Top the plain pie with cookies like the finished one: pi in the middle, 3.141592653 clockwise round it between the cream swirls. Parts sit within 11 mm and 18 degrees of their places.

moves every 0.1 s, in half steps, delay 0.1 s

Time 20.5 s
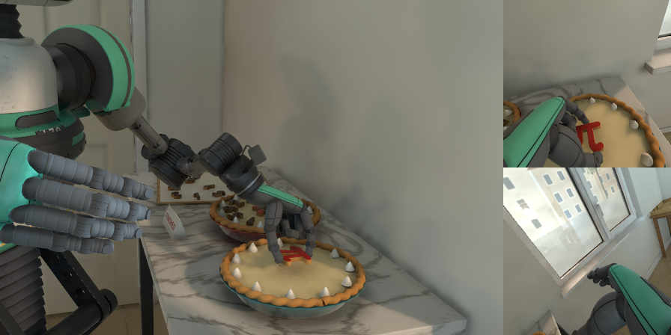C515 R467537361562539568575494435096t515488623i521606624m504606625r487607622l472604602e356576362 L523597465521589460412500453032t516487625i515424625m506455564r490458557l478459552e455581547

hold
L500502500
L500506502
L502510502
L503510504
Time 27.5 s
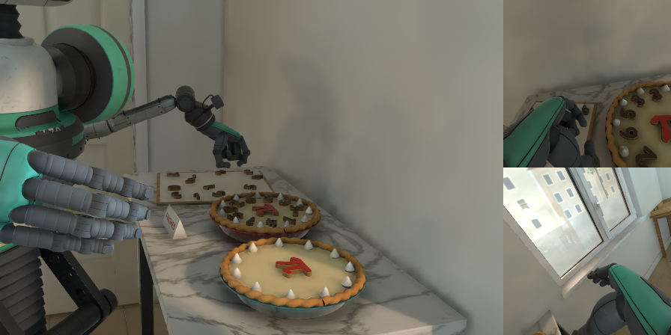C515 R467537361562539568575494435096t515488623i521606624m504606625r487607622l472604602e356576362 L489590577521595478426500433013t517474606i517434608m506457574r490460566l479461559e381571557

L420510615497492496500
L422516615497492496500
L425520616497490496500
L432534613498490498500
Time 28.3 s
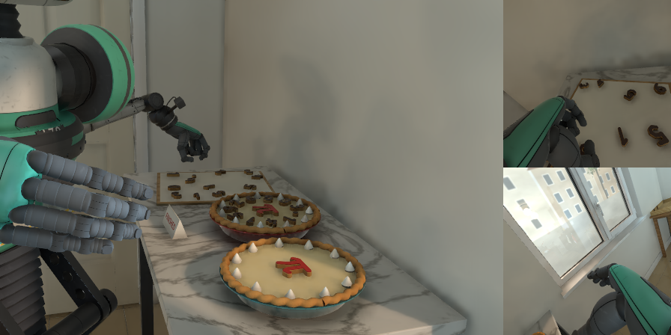C515 R467537361562539568575494435096t515488623i521606624m504606625r487607622l472604602e356576362 L461600623527593476434500425013t517473606i517433608m506457574r490460566l479461560e376568554

L479546554500496498500
L491524528
L496510511
hold
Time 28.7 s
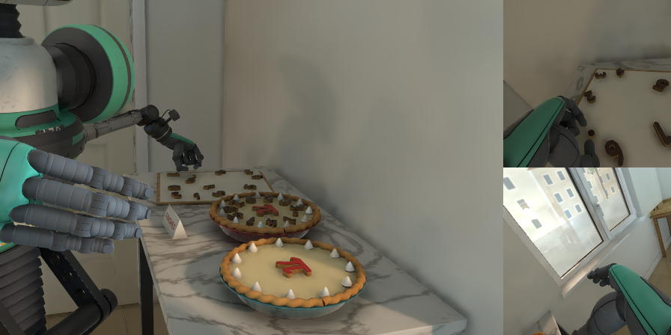C515 R467537361562539568575494435096t515488623i521606624m504606625r487607622l472604602e356576362 L457610635530592476436500423013t517473606i517433608m506457575r490460566l479461560e381570558

hold
hold
L502500500
L506504499
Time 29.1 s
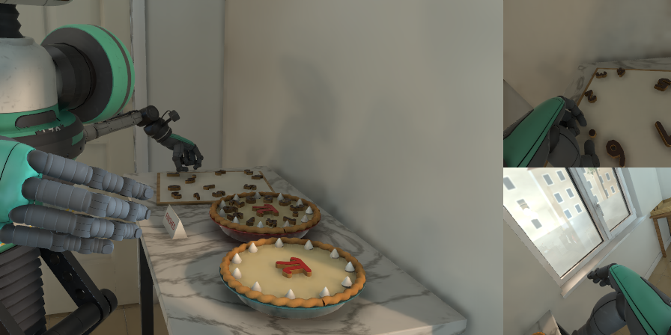C515 R467537361562539568575494435096t515488623i521606624m504606625r487607622l472604602e356576362 L457610636529593476437500423013t517473606i517433608m506457575r490460566l479461560e381570558

L510506498
L510506498
L510506498500500502500
L510508498
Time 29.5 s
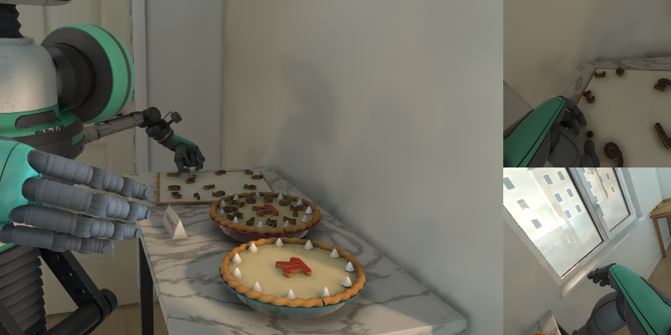C515 R467537361562539568575494435096t515488623i521606624m504606625r487607622l472604602e356576362 L458612635529593476437500423013t517473606i517433608m506457575r490460566l479461560e382570558

L508510499
L504510499
L502510500
L500510500
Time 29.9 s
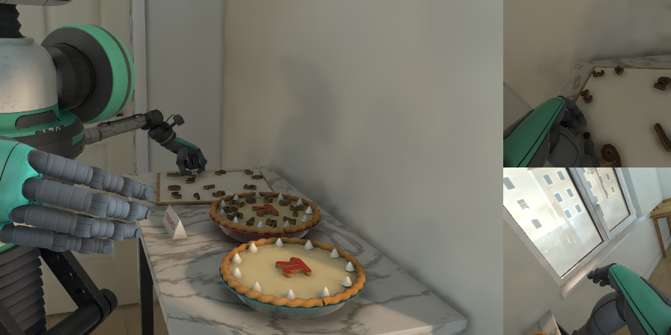C515 R467537361562539568575494435096t515488623i521606624m504606625r487607622l472604602e356576362 L460613635529593476436500423013t517473606i517433608m506457575r490460566l479461560e383571558

L500508500
L500506500
L500504500
L500504500
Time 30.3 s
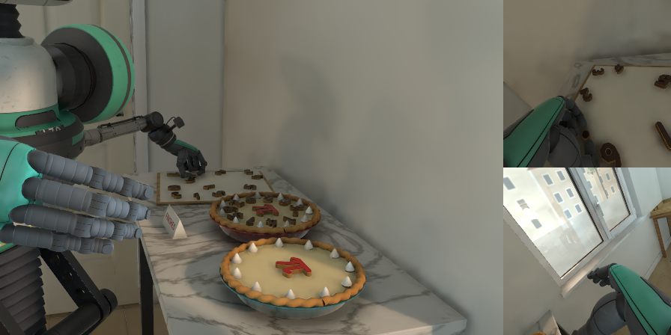C515 R467537361562539568575494435096t515488623i521606624m504606625r487607622l472604602e356576362 L460615635529593476437500423013t517473606i517433608m506457575r490460566l479461560e383571558

L500504498
L500506498
L500506500
L500506500
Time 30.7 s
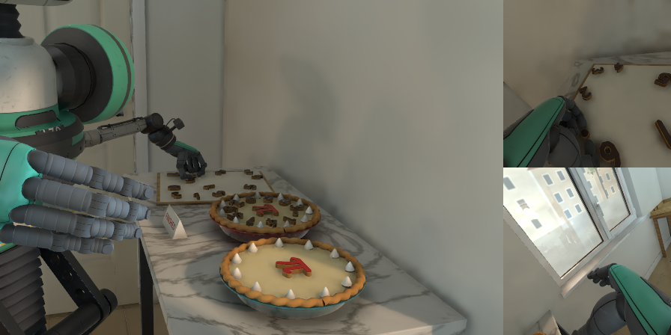C515 R467537361562539568575494435096t515488623i521606624m504606625r487607622l472604602e356576362 L460616635529593476437500423013t517473606i518433607m506457575r490460566l479461560e383572558

L500500500
hold
hold
hold
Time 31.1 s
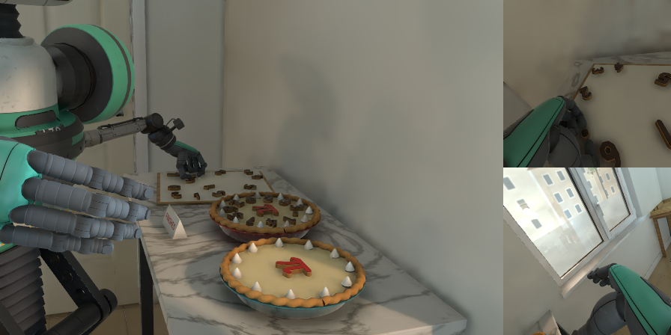C515 R467537361562539568575494435096t515488623i521606624m504606625r487607622l472604602e356576362 L460616635529593476437500423013t517473606i518434607m506457575r490460566l479461560e383572558

hold
hold
Lt500495500i500505500
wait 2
Li500505500
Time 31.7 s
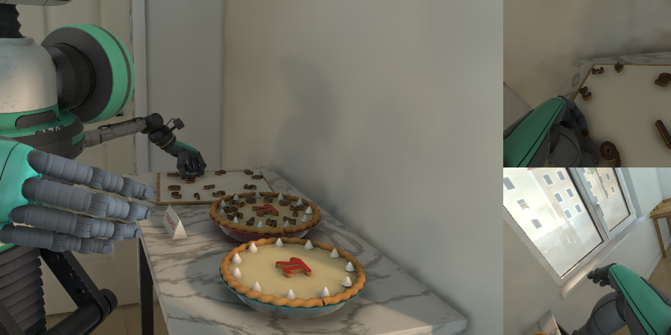C515 R467537361562539568575494435096t515488623i521606624m504606625r487607622l472604602e356576362 L460616635529593476437500423007t517469606i518437608m506457574r490460566l479461560e383572558

Lt500499500
Lt500498500i500505500
Lt500497500i500505500
Lt500501500i500501500
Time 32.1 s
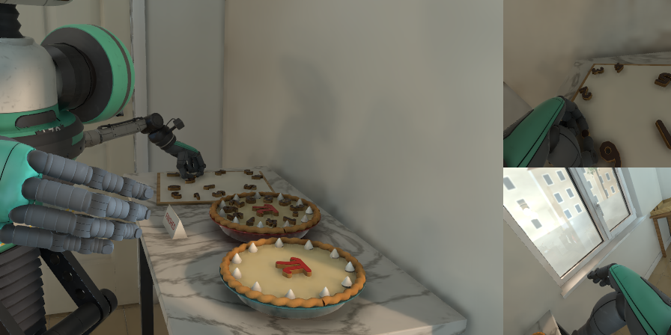C515 R467537361562539568575494435096t515488623i521606624m504606625r487607622l472604602e356576362 L460616635529593476437500423003t517467606i518441608m506457574r490460566l479461560e383572558

L500500500t501498498i501502498m500500498r500500498l500500498
Lt501497498i501503498m500500497r500500497
Lt501495498i501504498m500500497l500500497
Lm500500497r500500497
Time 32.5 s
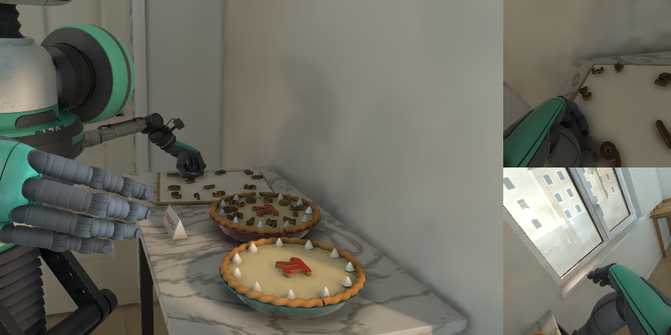C515 R467537361562539568575494435096t515488623i521606624m504606625r487607622l472604602e356576362 L460616635529593476437500423003t518467606i519442608m506456572r490460564l479461558e383572558

Lm500500497r500500497l501500498
Lm500500497r500500497l501499498
Lt500497499m500500497r500500497l501499498
L500498500
L502480498i501505498m500500497r500499497l500500498
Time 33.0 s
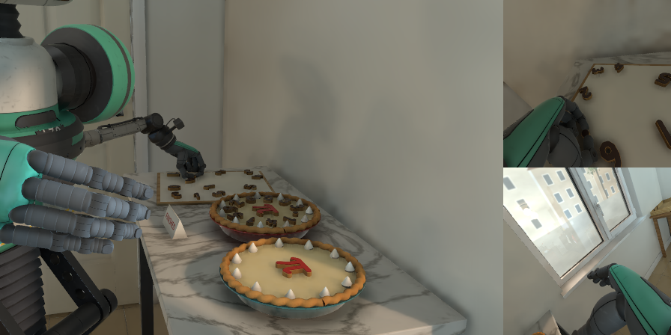C515 R467537361562539568575494435096t515488623i521606624m504606625r487607622l472604602e356576362 L460616635529593476437500423002t518466606i519442608m506456568r490460560l479460555e383572558

L505456493
L514424473502500502500
L524404451505498503500m500499498r499499499l500499499
L544404426505498505500
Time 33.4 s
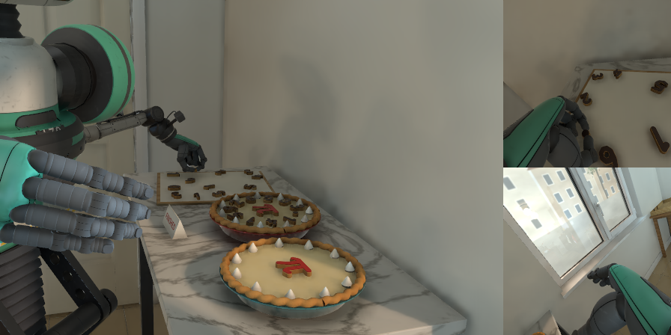C515 R467537361562539568575494435096t515488623i521606624m504606625r487607622l472604602e356576362 L461608633528593477437500423002t518466606i519442608m506456565r490459558l479460553e381570558

L561420408503500506500e498508490
L577444395503500506500r500498499l500500499e517524491
L587464392503498506500
L591480389503498506500
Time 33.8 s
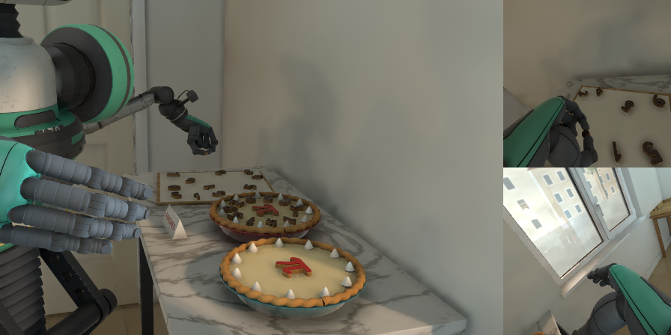C515 R467537361562539568575494434096t515488623i521606624m504606625r487607622l472604602e356576362 L471592616525595481437500422003t518466606i519442608m506455564r490458557l478459552e379570556

L593488389503500506500
L592494387503500504500
L592496387503498504500
L592498387503498504500e569506537
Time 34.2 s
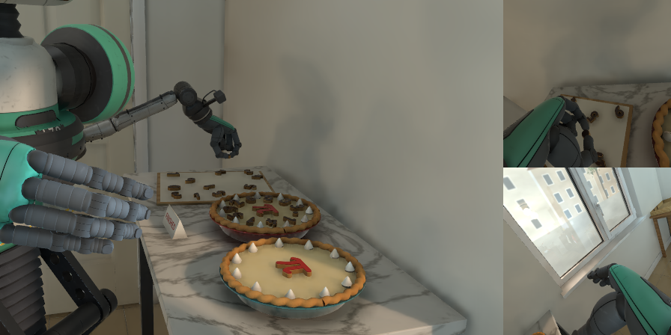C515 R467537361562539568575494434096t515488623i521606624m504606625r487607622l472604602e356576362 L489589593521596483438500421003t518466606i519442608m506455564r490457556l478459551e386573559

L588500386e580500541
L583502380500500502500e588498538
L576502375500498502500
L571498372e605482535
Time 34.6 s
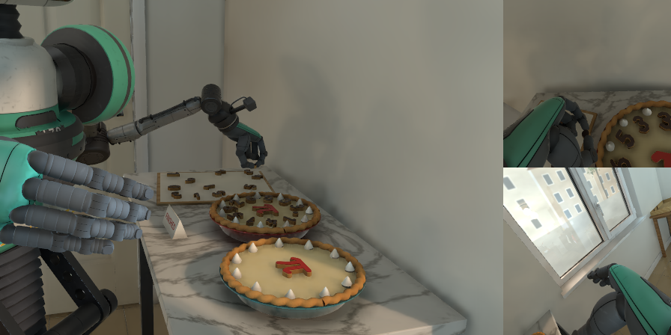C515 R467537361562539568575494434096t515488623i521606624m504606625r487607622l472604602e356576362 L507589570519597485439500421003t518466606i519442608m506455564r490457556l478459551e402574566

L567500371e613474533
L561502368e621472522
L554504363498498498500e626478503
L545500360497498496500
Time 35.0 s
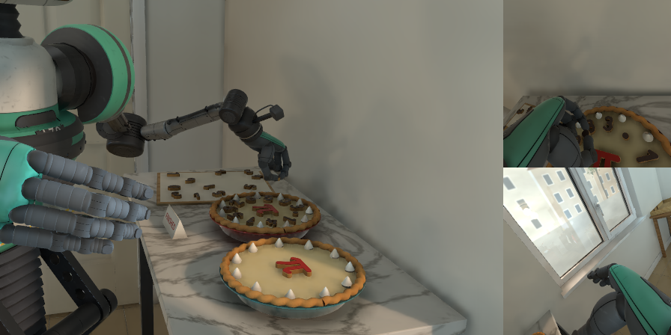C515 R467537361562539568575494434096t515488623i521606624m504606625r487607622l472604602e356576362 L520589544519597486440500420003t518466606i519442608m506455564r490457556l478459551e425569572

L539500359495500497500
L535502358493500497500
L532502355493500495500
L528504353493500495500
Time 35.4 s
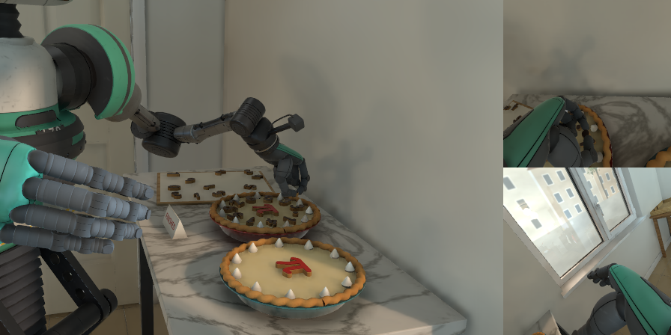C515 R467537361562539568575494434096t515488623i521606624m504606625r487607622l472604602e356576362 L528590517522597486442501419003t518466606i519442608m506455564r490457556l478459551e449569565

L526506354495500495500
L528512355495500495500
L528520357495500493500
L529536371495500493500
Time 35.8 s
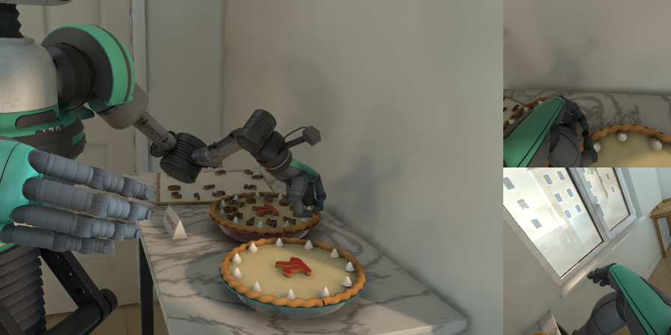C515 R467537361562539568575494434096t515488623i521606624m504606625r487607622l472604602e356576362 L534591488525595483443501418003t518466606i519442608m506455564r490457556l478459551e463577542

L528552390495500493500
L525558421493500493500
L518550450
L508532478495500497500
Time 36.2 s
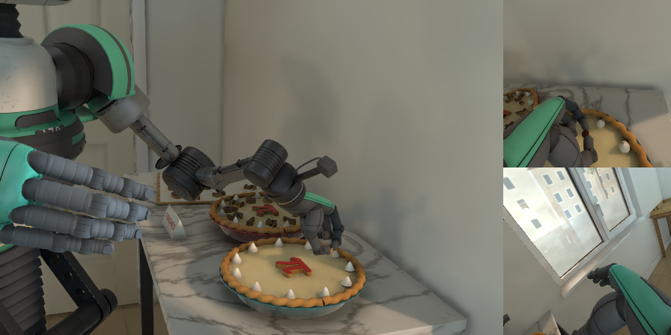C515 R467537361562539568575494434096t515488623i521606624m504606625r487607622l472604602e356576362 L540599466530594481443501418003t518466606i519442608m506455564r490457556l478459551e467580523

L503514493
hold
hold
hold
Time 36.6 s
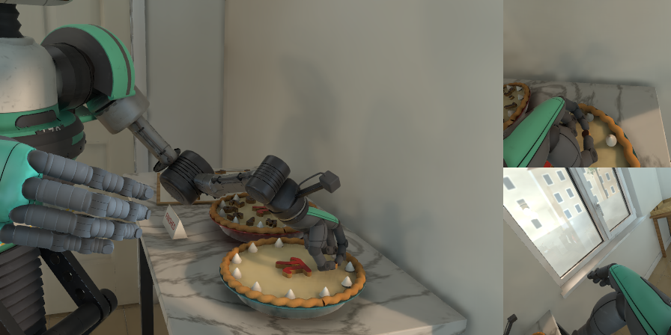C515 R467537361562539568575494435096t515488623i521606624m504606625r487607622l472604602e356576362 L541603463531593479444500417003t518466606i519442608m506455564r490457556l478459551e467581521

L498502502
L498506502
L498510502
L498510502
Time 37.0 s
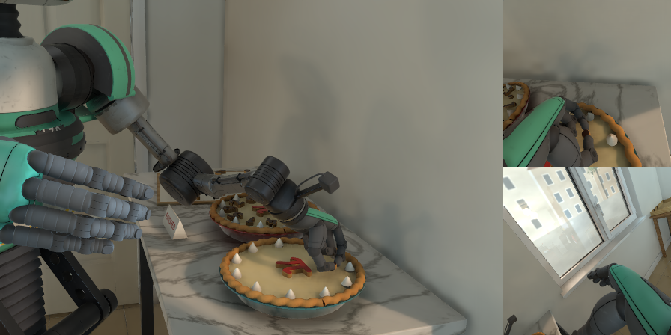C515 R467537361562539568575494435096t515488623i521606624m504606625r487607622l472604602e356576362 L541604463531593479443500417003t518466606i519442608m506455564r490457556l478459551e466582521

L498512502
L500512502
L500510500
L500506500
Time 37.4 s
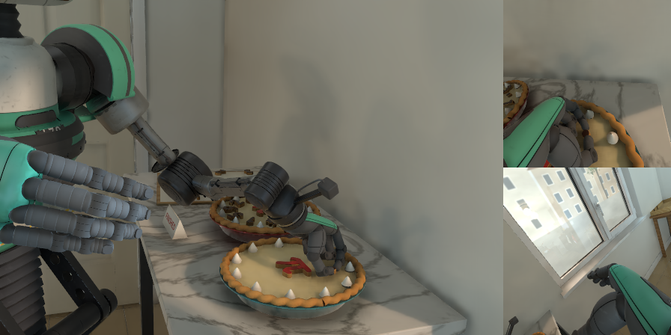C515 R467537361562539568575494435096t515488623i521606624m504606625r487607622l472604602e356576362 L541607463531593479444500417003t518466606i519442608m506455564r490457556l478459551e466582522

L500504500500502500500
L500504500
L500504500
L500504500
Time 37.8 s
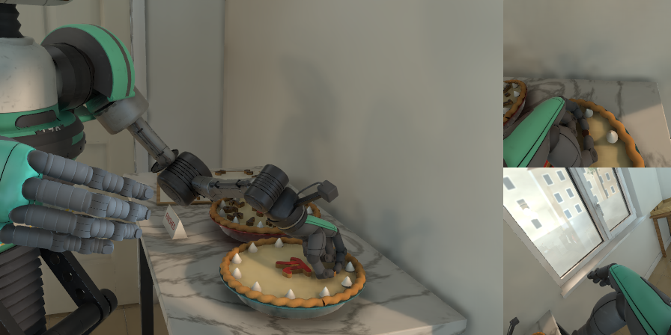C515 R467537361562539568575494435096t515488623i521606624m504606625r487607622l472604602e356576362 L541608463531593479443500418003t518466606i519442608m506455564r490457556l478459551e465582522

L500504500
L500500500
hold
hold
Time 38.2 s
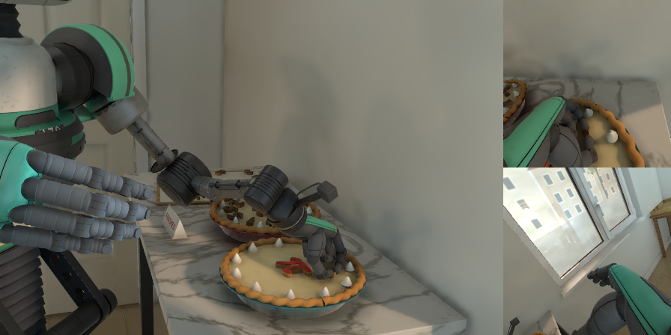C515 R467537361562539568575494435096t515488623i521606624m504606625r487607622l472604602e356576362 L541608463531593479443500418003t518466606i519442608m506455564r490457556l478459551e465582522

hold
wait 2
Lt501498499i500503498
L500498500t500499500i500501500
Lt500501500i500499500
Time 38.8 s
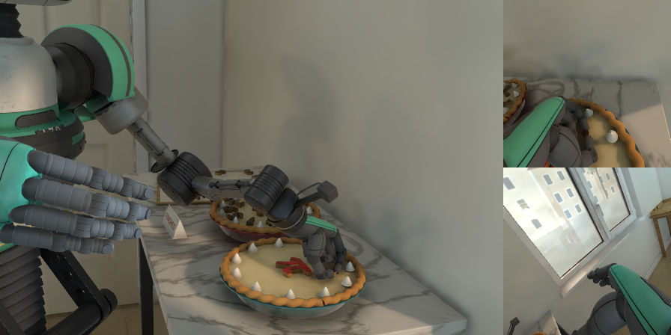C515 R467537361562539568575494435096t515488623i521606624m504606625r487607622l472604602e356576362 L541608463531593479443500418003t518466606i519442608m506455564r490457556l478459551e465582522

Lt500502500i500498500
Lt500503500i500497500
Lt500503500i500497500
Lt500503500i500495500m500501503r500501502l500500502
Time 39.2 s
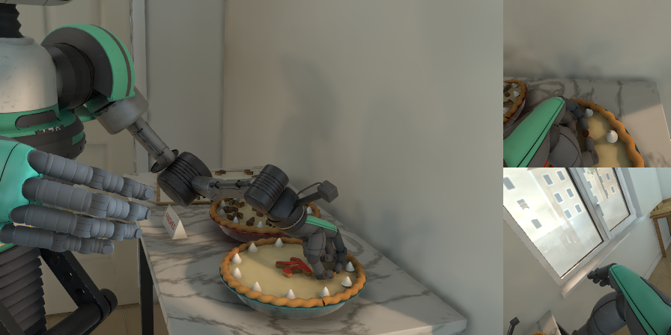C515 R467537361562539568575494435096t515488623i521606624m504606625r487607622l472604602e356576362 L541608463531593479443500418007t518469606i519439608m506455564r490457556l478459551e465582522

Lt500501500i499497500m500501506r500502504l500501504
Lm500500506r500501503l500501503
Lt499500500m500500506r500501507l501502503
Lm500500505r500501505l501501503
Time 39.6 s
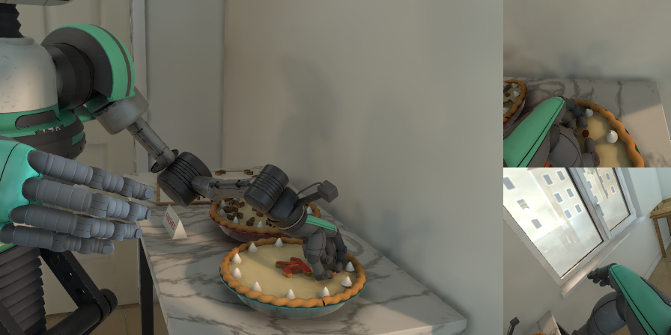C515 R467537361562539568575494435096t515488623i521606624m504606625r487607622l472604602e356576362 L541608463531593479443500418010t518471606i518436608m506456570r490459560l478460555e465582522

Lr500501505l501501503
L500494502
L500488502l500500502
L496478501
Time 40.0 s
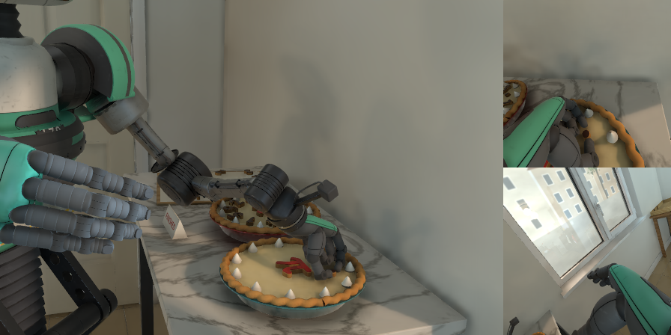C515 R467537361562539568575494435096t515488623i521606624m504606625r487607622l472604602e356576362 L541607463531593479443500418010t517471606i518436608m506456574r490460566l479461558e465582522

L486466498
L477460498
L473462496
L479474497
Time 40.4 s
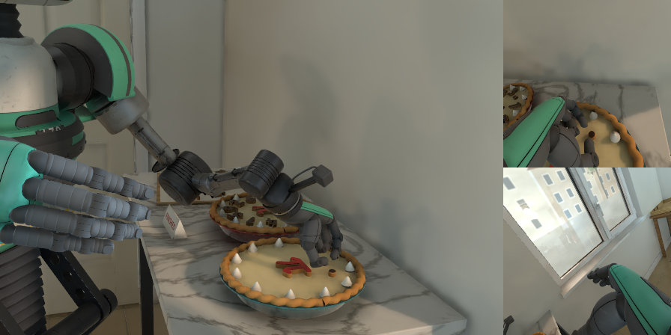C515 R467537361562539568575494435096t515488623i521606624m504606625r487607622l472604602e356576362 L538601463531593478443500418010t517471606i518436608m506456574r490460566l478461559e466582522

L487486498
hold
L500500500
hold
hold
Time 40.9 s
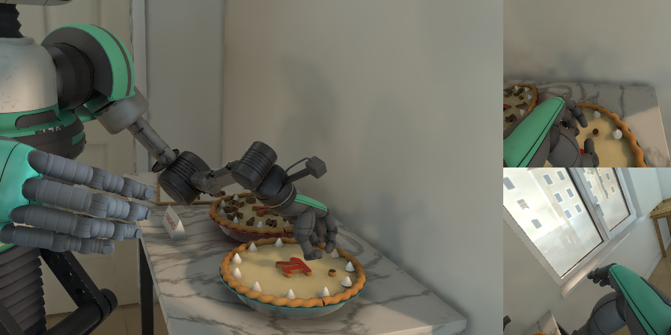C515 R467537361562539568575494435096t515488623i521606624m504606625r487607622l472604602e356576362 L536598463531593479443500418010t517471606i518436608m506456574r490460566l478461559e466582522

Lt501502504i499496505
Lt501512513i497485514
Lt500525517i497470516
Lt500534512i499466509
Lt499529505i500478502
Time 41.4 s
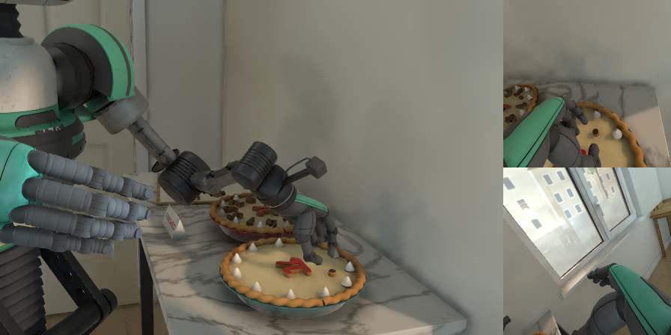C515 R467537361562539568575494435096t515488623i521606624m504606625r487607622l472604602e356576362 L536598463531593479443500418030t518483619i515419623m506456574r490460566l478461559e466582522

Lt498517500i500489499
Lt497507499i500496499
hold
L500498500t499498501i500502501
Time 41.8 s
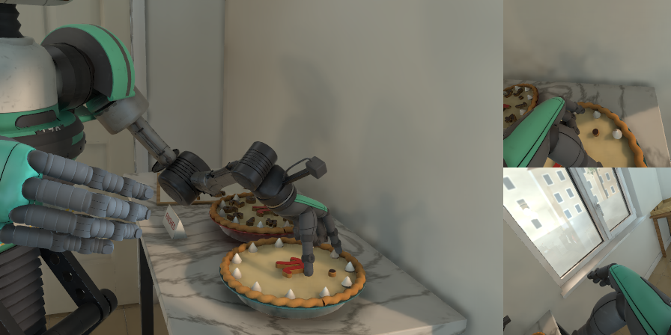C515 R467537361562539568575494435096t515488623i521606624m504606625r487607622l472604602e356576362 L536598463531593479443500418071t515512623i515395624m506456574r490460566l478461559e466582522

L500480500t500492501i500509501
L499458504t500488501i500511501
L486454539498512498500t500487501i500512501
L472466584497528496500i500513500e473492612
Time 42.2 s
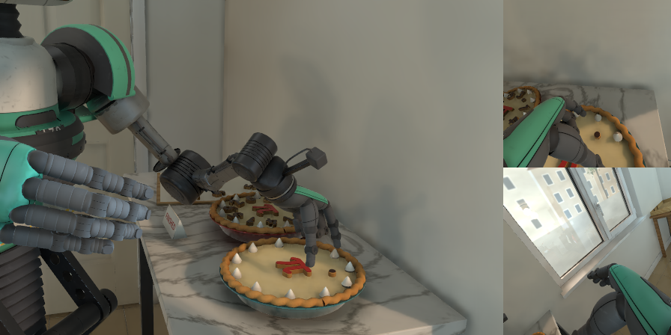C515 R467537361562539568575494435096t515488623i521606624m504606625r487607622l472604602e356576362 L536593463531593478442500418058t515504624i515405625m506456574r490460566l478461559e467581521

L458484621497540496500t500496499i500512500e440482669
L452492634495544497500t500498498i500510500e414460687
L455496615495540497500t500493499i500505500e409444666
L462498588498532498500t500490500i500505500e424426635
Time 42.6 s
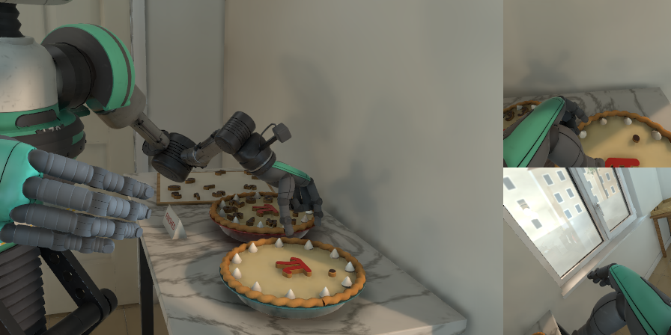C515 R467537362562539568575494435096t515488623i521606624m504606625r487607622l472604602e356576362 L527590486526591468423500437042t515495625i515419626m506456574r490460566l478461559e456578550

L471498570498526498500t500494500i500501500e433414609
L473500566498524500500i500506499m500500499r500500499e418436581
L467500571498526500500i500501500m500500501r500500501e388488544
L461502582498528498500t500497500r500500501e359530508
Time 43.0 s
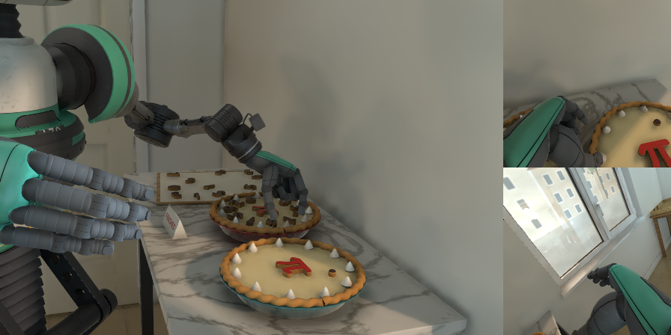C515 R467537361562539568575494435096t515488623i521606624m504606625r487607622l472604602e356576362 L520589499519590462412500453033t515488625i515424625m506456573r490460566l478461559e440563573

L457502591498528498500t500499500i500499500m500500501e352536491
L446502601498532498500t500495500i500505500m500500499r500500499e350512487
L436502614498538498500t500497500i500499500m500500499r500500499
L426502622498542498500i500499500m499500500e364482475
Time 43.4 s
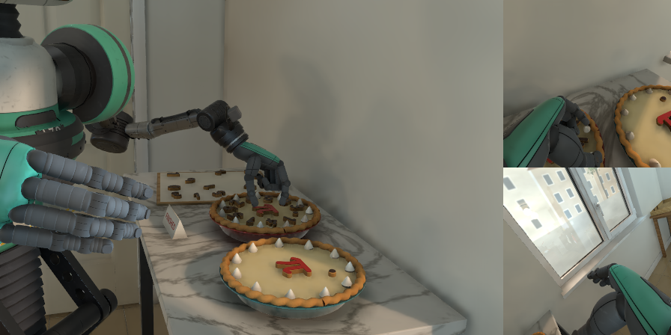C515 R467537361562539568575494435096t515488623i521606624m504606625r487607622l472604602e356576362 L510590517511589456403500474029t515485625i515426625m506456574r490460566l478461559e412567573

L420498623496542499500i500497500m500500501e392496460
L412498616494542501500e424522446
L409500611494544501500e452518457
L408500605494544501500e470502479
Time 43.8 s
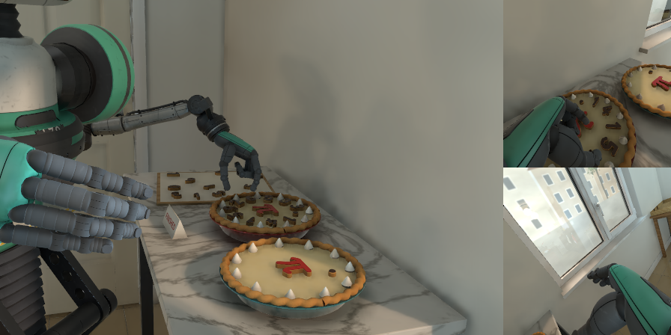C515 R467537361562539568575494435096t515488623i521606624m504606625r487607622l472604602e356576362 L494590541499588452400500502029t515483625i515423625m506456575r490460566l478461559e389566566

L408504605494544503500e487498494
L409508607494544503500e508510499
L411512607494544503500
L412522604494544503500
